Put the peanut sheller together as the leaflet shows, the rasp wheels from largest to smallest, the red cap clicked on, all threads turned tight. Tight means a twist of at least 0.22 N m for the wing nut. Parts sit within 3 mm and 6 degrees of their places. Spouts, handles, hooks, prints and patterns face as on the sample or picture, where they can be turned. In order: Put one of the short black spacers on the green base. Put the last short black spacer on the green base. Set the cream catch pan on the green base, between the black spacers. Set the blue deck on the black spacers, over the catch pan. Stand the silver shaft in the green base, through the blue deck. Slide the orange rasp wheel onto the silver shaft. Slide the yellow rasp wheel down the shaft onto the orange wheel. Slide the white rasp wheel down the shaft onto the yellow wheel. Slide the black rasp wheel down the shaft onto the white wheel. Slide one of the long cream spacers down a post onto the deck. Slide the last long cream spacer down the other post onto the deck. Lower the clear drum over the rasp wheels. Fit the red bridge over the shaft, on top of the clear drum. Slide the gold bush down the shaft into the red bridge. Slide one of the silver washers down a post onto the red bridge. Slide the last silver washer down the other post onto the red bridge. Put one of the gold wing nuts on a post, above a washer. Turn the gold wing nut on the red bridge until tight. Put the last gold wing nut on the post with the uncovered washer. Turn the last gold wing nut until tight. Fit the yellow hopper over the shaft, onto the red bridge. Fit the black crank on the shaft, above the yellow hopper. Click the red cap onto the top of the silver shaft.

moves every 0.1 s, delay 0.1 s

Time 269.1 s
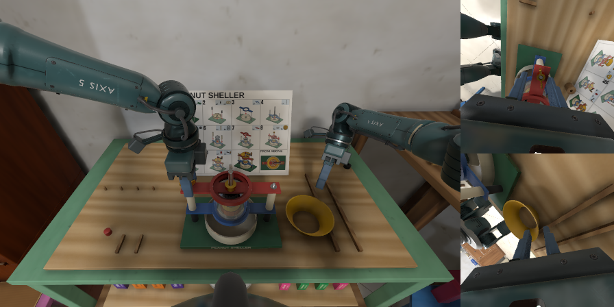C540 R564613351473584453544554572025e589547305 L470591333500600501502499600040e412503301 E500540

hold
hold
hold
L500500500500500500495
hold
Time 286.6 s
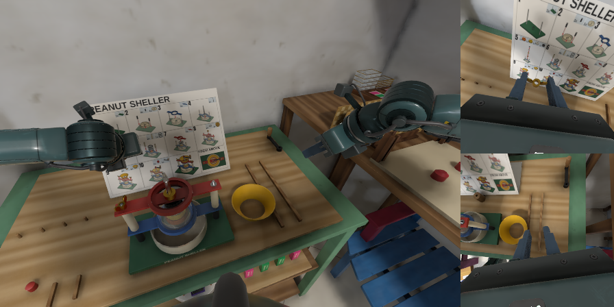C540 R547579351469582549584499555025e620530274 L429580353470567568592500540039e380528287 E500540

L550486490500503500500e535482530
L550489489500502500500e536486529
L550494488500502499500e540493528
L550499487500503500500e542495526
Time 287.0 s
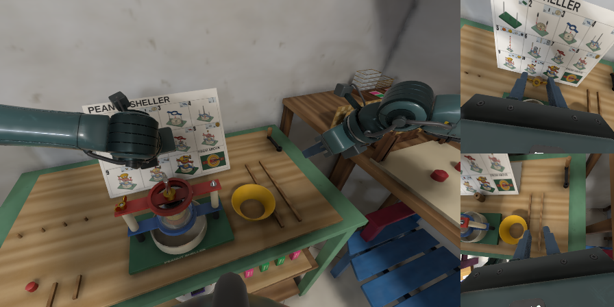C540 R547579351469582549584499555025e620530274 L451575348473567569593500537039e396522300 E500540

L551503486500503500500
L550507485500503500500
L547512485500503500500
L543515487500503499500
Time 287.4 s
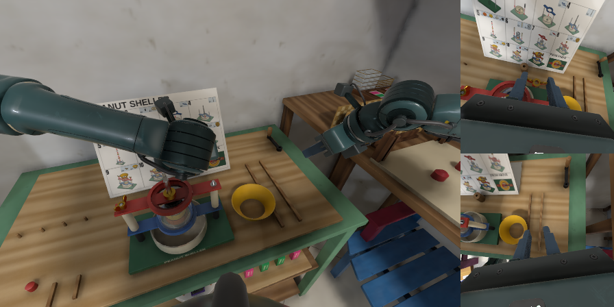C540 R547579351469582549584499555025e620529274 L473577342476567571595500533039e416523310 E500540

L533516490
L516516495500501500500
L504514499
hold
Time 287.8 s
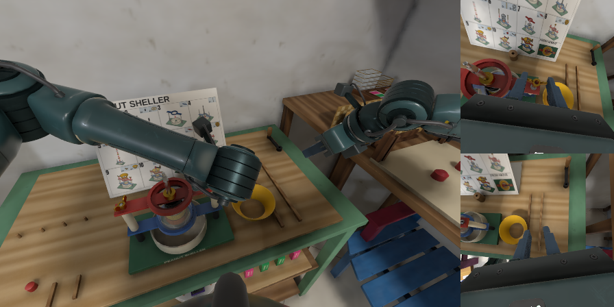C540 R547579351469582549584499555025e620529274 L484583338477566571595500531039e426528313 E500540

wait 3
L500500500
hold
hold
L500504499
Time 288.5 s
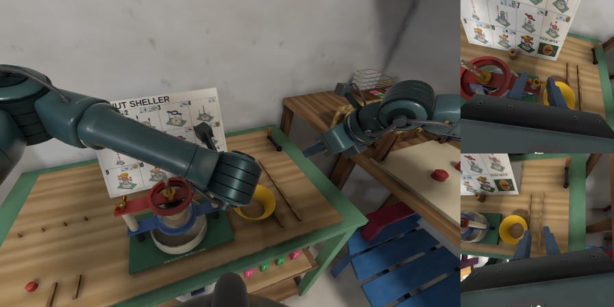C540 R547579351469582549584499555025e620529274 L484584338477567571595500531039e426528313 E500540

L499507499499500499500
L500508500
L500506500
L500505500e503498500
